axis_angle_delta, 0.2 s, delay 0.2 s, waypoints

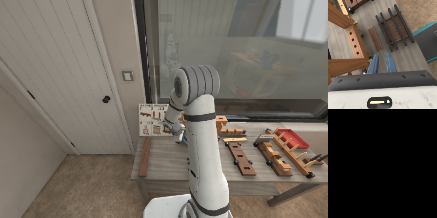R 457 -54 968, -6 -52 -85, -89 41 -19, 18. Base. Camera 9 141 1613, 78 -8 -62, -10 -100 0

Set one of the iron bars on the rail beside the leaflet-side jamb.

position: -0.9 1.1 -8.0; rotation: -0.46 0.56 0.69 17.9
base: 0.0 0.0 0.0
